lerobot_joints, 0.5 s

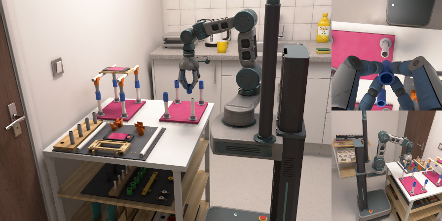R joints 101 -93 -2 114 0 66 -57, 338 -205 1012, 2 0 -100, 65 76 1, 21, tips 0 -21 156, 20 0 156, 0 20 156, -20 0 156. Torso joints 575. Base. Camera -64 1465 1578, 28 -88 -38, -96 -29 -6
{"j1.pos": 101.2, "j2.pos": -93.3, "j3.pos": -1.5, "j4.pos": 114.0, "j5.pos": -0.2, "j6.pos": 66.2, "j7.pos": -57.0, "grip.pos": 13, "thumb_x.pos": 0.0, "thumb_y.pos": -20.6, "thumb_z.pos": 155.7, "index_x.pos": 19.9, "index_y.pos": 0.0, "index_z.pos": 156.2, "middle_x.pos": 0.0, "middle_y.pos": 19.6, "middle_z.pos": 156.2, "ring_x.pos": -20.3, "ring_y.pos": 0.0, "ring_z.pos": 156.0, "t1.pos": 574.6, "forward.pos": 0.0, "left.pos": 0.0, "turn_left.pos": 0.0}

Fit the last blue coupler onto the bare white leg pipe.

{"j1.pos": 102.6, "j2.pos": -93.3, "j3.pos": -2.5, "j4.pos": 116.3, "j5.pos": -0.1, "j6.pos": 65.3, "j7.pos": -58.5, "grip.pos": 4, "thumb_x.pos": 0.0, "thumb_y.pos": -5.8, "thumb_z.pos": 148.4, "index_x.pos": -6.0, "index_y.pos": 0.0, "index_z.pos": 140.9, "middle_x.pos": 0.0, "middle_y.pos": -5.7, "middle_z.pos": 141.3, "ring_x.pos": 5.1, "ring_y.pos": 0.0, "ring_z.pos": 141.5, "t1.pos": 574.6, "forward.pos": 0.0, "left.pos": 0.0, "turn_left.pos": 0.0}
